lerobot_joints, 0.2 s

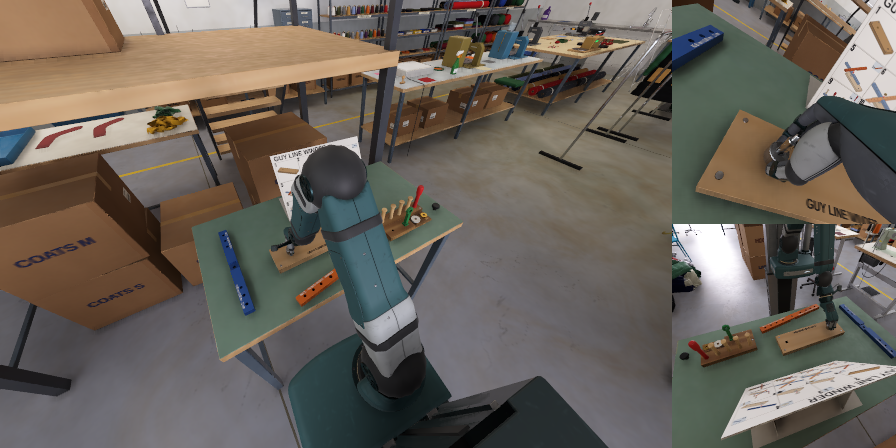R joints -6 32 123 -13 16, 571 73 46, 2 17 -99, 99 -13 0, 14, tips 13 26 125, 16 65 124, 7 44 70. Torso joints 651. Base. Head -25 47. Camera 12 138 753, 62 -29 -73, -43 -90 0
{"j1.pos": -5.5, "j2.pos": 31.6, "j3.pos": 123.3, "j4.pos": -12.9, "j5.pos": 16.2, "grip.pos": 14, "thumb_x.pos": 12.8, "thumb_y.pos": 26.2, "thumb_z.pos": 124.7, "index_x.pos": 16.3, "index_y.pos": 65.5, "index_z.pos": 124.5, "middle_x.pos": 6.8, "middle_y.pos": 44.4, "middle_z.pos": 70.2, "t1.pos": 651.4, "forward.pos": 0.0, "left.pos": 0.0, "turn_left.pos": 0.0, "pan.pos": -25.5, "tilt.pos": 46.7}

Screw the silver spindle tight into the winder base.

{"j1.pos": -5.5, "j2.pos": 31.5, "j3.pos": 123.3, "j4.pos": -12.6, "j5.pos": 16.2, "grip.pos": 20, "thumb_x.pos": 14.7, "thumb_y.pos": 22.6, "thumb_z.pos": 124.1, "index_x.pos": 15.4, "index_y.pos": 70.5, "index_z.pos": 124.4, "middle_x.pos": 6.8, "middle_y.pos": 44.4, "middle_z.pos": 70.3, "t1.pos": 651.4, "forward.pos": 0.0, "left.pos": 0.0, "turn_left.pos": 0.0, "pan.pos": -25.4, "tilt.pos": 46.7}
